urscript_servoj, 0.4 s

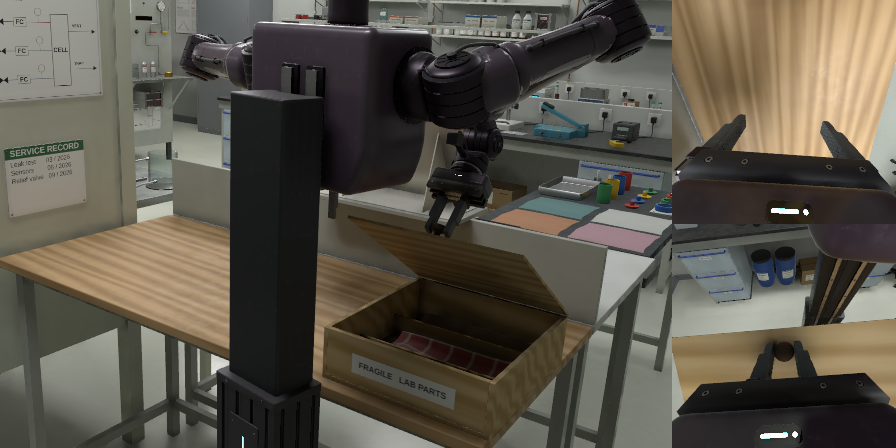R joints 115 29 -127 130 -62 49 -5, 183 -136 1178, -72 -10 -68, -14 99 0, 28. L joints 104 83 -125 130 -72 -12 44, 314 322 1072, 0 0 -100, -100 1 0, 108. Torso joints 942. Base. Camera -883 -873 1544, 70 66 -28, 69 -72 4
servoj([2.0066, 0.5009, -2.2143, 2.2711, -1.0734, 0.8523, -0.0896]) # right
rq_move(190) # right
servoj([1.8080, 1.4450, -2.1753, 2.2660, -1.2624, -0.2154, 0.7713]) # left
rq_move(4) # left
set_torso([0.942])
set_base([0.000, 0.000, 0.0000])

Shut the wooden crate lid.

servoj([1.8609, 0.5243, -2.2394, 2.3364, -1.0437, 0.6129, -0.0455]) # right
rq_move(198) # right
servoj([1.8094, 1.4455, -2.1743, 2.2695, -1.2652, -0.2156, 0.7747]) # left
set_base([0.000, 0.000, 0.0001])
